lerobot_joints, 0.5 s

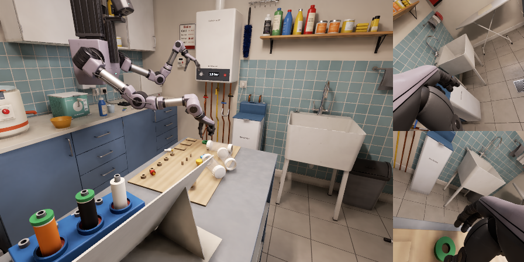R joints 46 -2 50 20 -65 -37, 699 -189 62, 0 0 -100, 83 56 0, 50, tips 15 14 124, 23 80 125, 5 79 125, -11 40 66, -27 37 59. L joints 57 26 95 27 -115 2, 592 425 424, 0 0 -100, -100 0 0, 96, tips 15 12 123, 26 -105 124, 5 -106 125, -16 -106 122, -40 -102 103. Torso joints 795. Base. Camera 644 -1362 496, 0 94 -33, 100 1 1
{"right_j1.pos": 45.6, "right_j2.pos": -2.1, "right_j3.pos": 50.2, "right_j4.pos": 19.8, "right_j5.pos": -65.0, "right_j6.pos": -36.8, "right_grip.pos": 53, "right_thumb_x.pos": 14.8, "right_thumb_y.pos": 14.2, "right_thumb_z.pos": 124.3, "right_index_x.pos": 23.5, "right_index_y.pos": 80.0, "right_index_z.pos": 125.1, "right_middle_x.pos": 5.0, "right_middle_y.pos": 79.4, "right_middle_z.pos": 124.8, "right_ring_x.pos": -11.3, "right_ring_y.pos": 40.2, "right_ring_z.pos": 66.2, "right_little_x.pos": -27.0, "right_little_y.pos": 37.5, "right_little_z.pos": 59.3, "left_j1.pos": 57.4, "left_j2.pos": 26.3, "left_j3.pos": 95.0, "left_j4.pos": 27.3, "left_j5.pos": -114.9, "left_j6.pos": 2.4, "left_grip.pos": 100, "left_thumb_x.pos": 15.0, "left_thumb_y.pos": 12.0, "left_thumb_z.pos": 123.1, "left_index_x.pos": 25.9, "left_index_y.pos": -105.4, "left_index_z.pos": 124.4, "left_middle_x.pos": 5.0, "left_middle_y.pos": -106.2, "left_middle_z.pos": 125.3, "left_ring_x.pos": -16.1, "left_ring_y.pos": -106.3, "left_ring_z.pos": 121.7, "left_little_x.pos": -39.7, "left_little_y.pos": -102.0, "left_little_z.pos": 103.2, "t1.pos": 795.3, "forward.pos": 0.0, "left.pos": 0.0, "turn_left.pos": 0.0}

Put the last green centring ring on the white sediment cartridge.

{"right_j1.pos": 45.7, "right_j2.pos": -2.0, "right_j3.pos": 47.3, "right_j4.pos": 20.4, "right_j5.pos": -62.3, "right_j6.pos": -37.8, "right_grip.pos": 53, "right_thumb_x.pos": 14.9, "right_thumb_y.pos": 14.8, "right_thumb_z.pos": 124.3, "right_index_x.pos": 23.3, "right_index_y.pos": 80.2, "right_index_z.pos": 125.1, "right_middle_x.pos": 5.0, "right_middle_y.pos": 79.5, "right_middle_z.pos": 124.8, "right_ring_x.pos": -11.4, "right_ring_y.pos": 40.2, "right_ring_z.pos": 65.9, "right_little_x.pos": -27.4, "right_little_y.pos": 37.8, "right_little_z.pos": 58.6, "left_j1.pos": 57.4, "left_j2.pos": 26.3, "left_j3.pos": 95.0, "left_j4.pos": 27.3, "left_j5.pos": -114.9, "left_j6.pos": 2.4, "left_grip.pos": 100, "left_thumb_x.pos": 15.0, "left_thumb_y.pos": 12.0, "left_thumb_z.pos": 123.1, "left_index_x.pos": 25.9, "left_index_y.pos": -105.4, "left_index_z.pos": 124.4, "left_middle_x.pos": 5.0, "left_middle_y.pos": -106.2, "left_middle_z.pos": 125.3, "left_ring_x.pos": -16.1, "left_ring_y.pos": -106.3, "left_ring_z.pos": 121.7, "left_little_x.pos": -39.7, "left_little_y.pos": -102.0, "left_little_z.pos": 103.2, "t1.pos": 795.3, "forward.pos": 0.0, "left.pos": -0.1, "turn_left.pos": 0.0}
